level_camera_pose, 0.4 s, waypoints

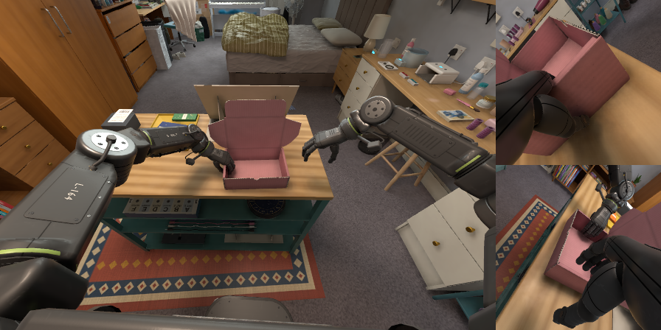R 228 430 394, 0 100 0, -99 0 15, 64, tips 13 1 104, 18 78 105, 4 78 105, -10 79 102, -23 79 90. L -98 583 464, 4 100 0, -100 4 8, 7, tips 14 -38 103, 18 -58 105, 3 -57 104, -11 -55 102, -23 -57 92. Base. Camera 1401, 0 76 65, 100 0 0
R557607348500600500401500515064t500500500i500500500m500500500r500500500l500500500 L476646366504600500400504508007t500500500i500500500m500500500r500500500l500500500 B500500500

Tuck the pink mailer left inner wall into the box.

R557607348500600500401500515065 L475633365505600501400505506026t499517500i500489500m500489500r500490500l500490500
